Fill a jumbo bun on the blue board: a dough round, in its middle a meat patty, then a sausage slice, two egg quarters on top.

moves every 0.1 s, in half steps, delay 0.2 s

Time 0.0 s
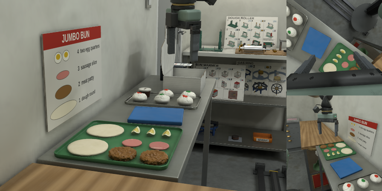C514 R523536500502600506543504410110e588464436

hold
R493502499503494500500
R481506497508482500500
R467512495514468499500
R456516492520454499493
R449522491525446499500
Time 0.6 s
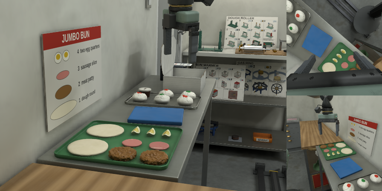C514 R520537499502599510551508414110e587464436

R447526490527444500486
R447528490527444500500
R447530490525444499486
R447534490525444499500
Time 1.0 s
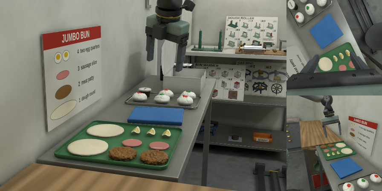C514 R509542497495596528581520445089e586464434

R450536490527444500486
R453536490527444500500
R454536488525444499486
R456540490525444499500
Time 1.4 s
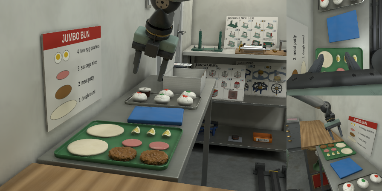C514 R498550495481589541596526488061e584464432

R456540490527444500486
R457542488527444500500
R460544488525444499497
R463542491525446499500
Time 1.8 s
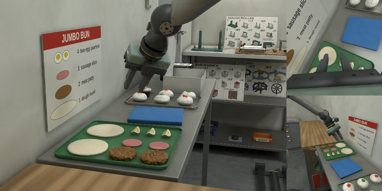C514 R488558493463580546591523534033e581465432

R466540491524450500500
R470542489520452499500
R474540490518454498500e435526447
R477534493520458499500e432532439
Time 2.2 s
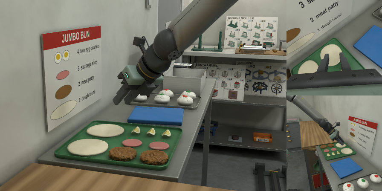C514 R480568490445573542570512571030e574468431

R481522491516468501500
R492516500510480501500
R496510502506490500500
hold
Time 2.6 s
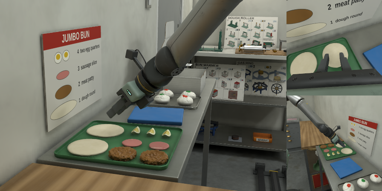C514 R475575489436569533547501588030e562473422

hold
hold
R488514508502500504500
R474528514503500505500
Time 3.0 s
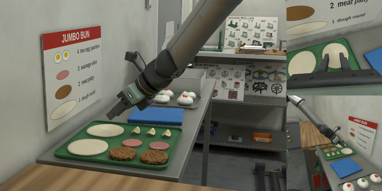C514 R475575489435568533545500589030e559474421

R468536514502500504500
R475534513502500504500
R485534508
R490530505
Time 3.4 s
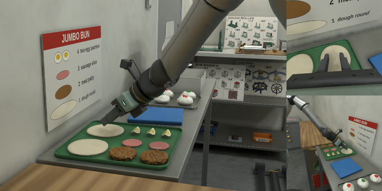C514 R470581491433566534545500589030e551480419

R497520503
R500514500500500500490
R500512500498500496490
R500510500497500495490
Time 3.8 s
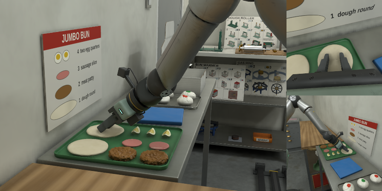C514 R468586492432565534545500589030e545486418

R500508500497500495490
R500504497498500496494
R501502499500500497494
R500500500
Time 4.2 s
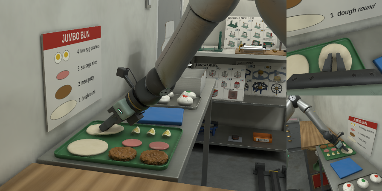C514 R468586492433567533545500589010e545485420

hold
hold
hold
R500484500
R503464503500502500500
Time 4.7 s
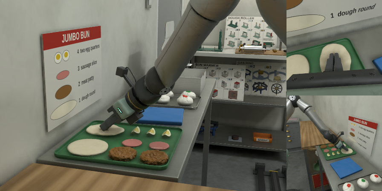C514 R468586492434567533545500589002e546485420

R512438511500506500500
R522424520499510499500
R543428542499512499495
R563446562500512500500
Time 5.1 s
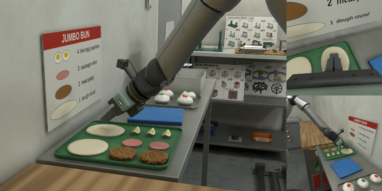C514 R469579493435567535546500589001e552479422

R573470574500512500500
R569488567499510499500
R539498538
R510500509500502500500
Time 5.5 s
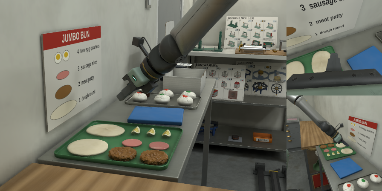C514 R479567503438567540553500585000e566471430

R499502499
hold
hold
R491500484500498500510
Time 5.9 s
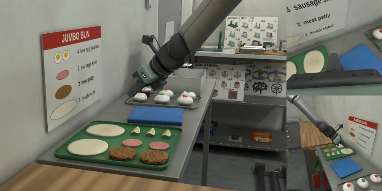C514 R486566510439568541557500583000e568470432

R478500467500494500528
R469510448500490500500
R460522434500488500507
R458532433500486500500
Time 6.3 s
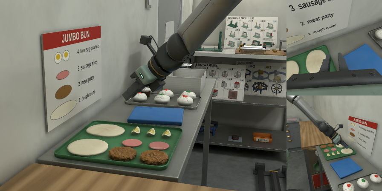C514 R485566508439568541556500583021e568470431

R464536444500488500500
R475530462500492500500
R486522477500494500500
hold
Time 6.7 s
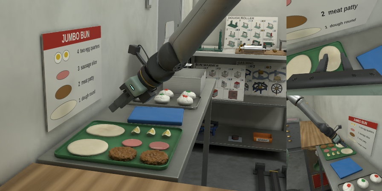C514 R476573493435568534547500588035e562473425

R499502499
hold
hold
R488516505501500501500
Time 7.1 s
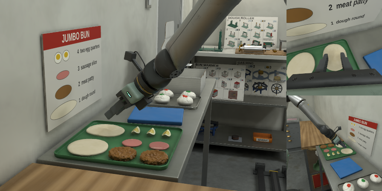C514 R474575490434568533545500590035e559475423

R478530510503500505500
R475536510503500505500
R484532509502500504500
R488532505
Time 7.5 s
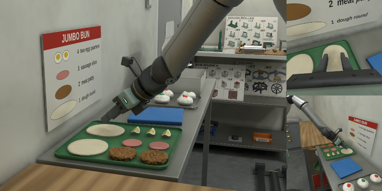C514 R471580492433566534545500590035e554478421

R492530503
R496520502501500501500
R500514500500500500490
R501512499500500497490
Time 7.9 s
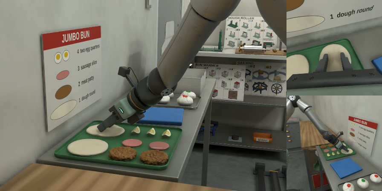C514 R468586493432565534544500590035e546485420

R501510501498500496490
R500508500497500495490
R500506500497500495490
R500506500498500496491
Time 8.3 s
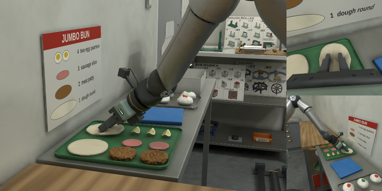C514 R468586493432565534544500590017e545485419

R501504501498502496493
R501502501
R500500500
hold
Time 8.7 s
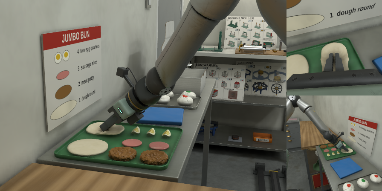C514 R468586493434567533545500589005e546484421

R501502501500500500500
hold
R501502499500500500495
hold
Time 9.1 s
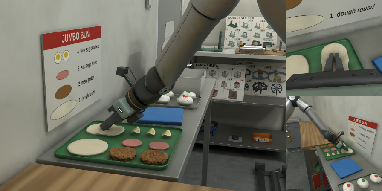C514 R468586493434567533545500589005e547484421

hold
hold
R500488500
R500472500
R501462501
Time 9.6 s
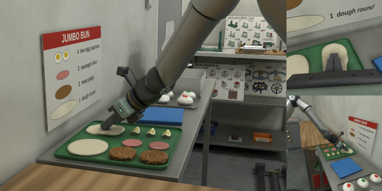C514 R468586493433567533545500589001e547484421

R500464500
R500478500
hold
hold
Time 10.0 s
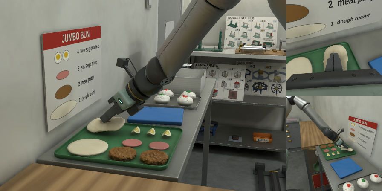C514 R468579493434567533545500589001e552479423

hold
hold
hold
hold
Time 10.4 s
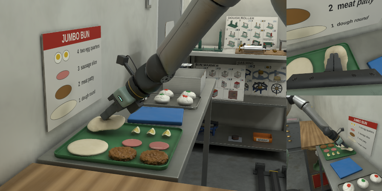C514 R468578493434567533545500589001e553479424

hold
R501484501
R504468504500502500500
R518452516500506500500
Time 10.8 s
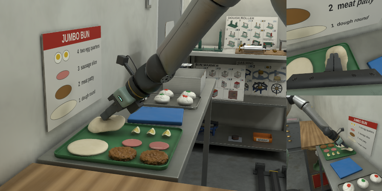C514 R468578493434567533545500589001e553479424

R533448532499508499500
R552458552499510499500
R567476566500512500500
R573492571500512500500
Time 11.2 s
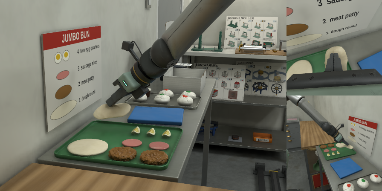C514 R472569496435567535548500588001e563473428

R576500574499512499500
R575504575499514499500
R575506572500514500500
R572506570501512499500
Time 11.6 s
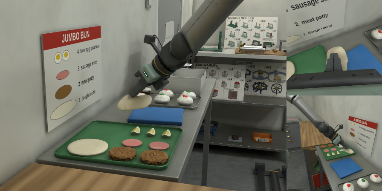C514 R490566514440568541557500582000e569470434

R566506564501510499500
R548504546500508500500
R528502528500506500500
R513500512
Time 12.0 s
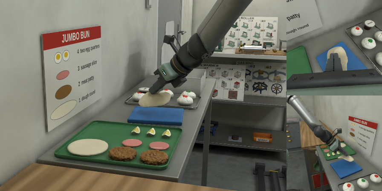C514 R505568528444568547564500577000e571470438

R504500504
hold
hold
R491512495
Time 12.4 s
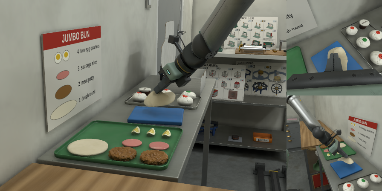C514 R507568531445568548565500576000e571470440

R484526488
R487540491
R497544500
R503544505
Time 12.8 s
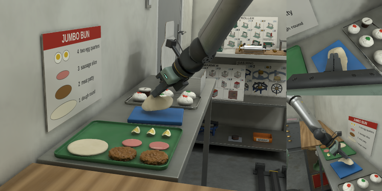C514 R505572529445568548565500576000e568472440

R506538508
R506530508
R505524507
R503516503
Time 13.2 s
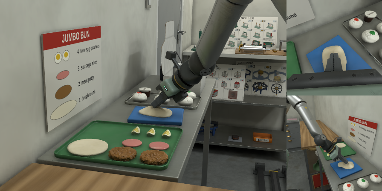C514 R505580530445568548565500576000e560477441

R501512501500500500540
R500508500499500499540
R500506500499500499540
R499502499500500500513
